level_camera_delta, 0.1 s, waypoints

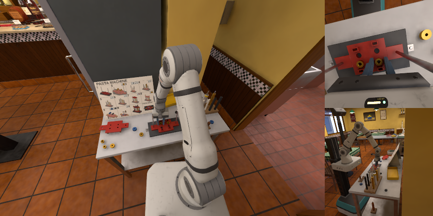R -12 683 454, 2 98 -20, -100 0 -9, 29. Base. Camera 721, 0 75 66, 100 0 0

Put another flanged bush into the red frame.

R500488500500499499501 B500500500
